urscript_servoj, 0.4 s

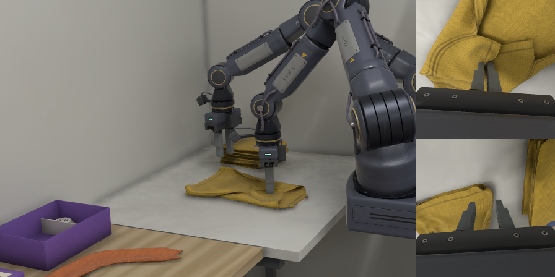R joints -10 61 -5 62 -18 62 29, 616 -134 852, 0 0 -100, -22 -97 0, 34. L joints -61 68 -47 102 43 41 20, 416 0 801, -1 0 -100, 40 -92 0, 4. Torso joints 499. Base. Camera -308 1589 1362, 48 -85 -23, -87 -48 -5
servoj([-0.1729, 1.0574, -0.0844, 1.0738, -0.3141, 1.0791, 0.5140]) # right
rq_move(176) # right
servoj([-1.0635, 1.1885, -0.8163, 1.7852, 0.7442, 0.7097, 0.3470]) # left
rq_move(245) # left
set_torso([0.499])
set_base([0.000, 0.000, 0.0000])

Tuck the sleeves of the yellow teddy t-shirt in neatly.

servoj([-1.0693, 1.1684, -0.8261, 1.8055, 0.7627, 0.7026, 0.3022]) # left
rq_move(243) # left
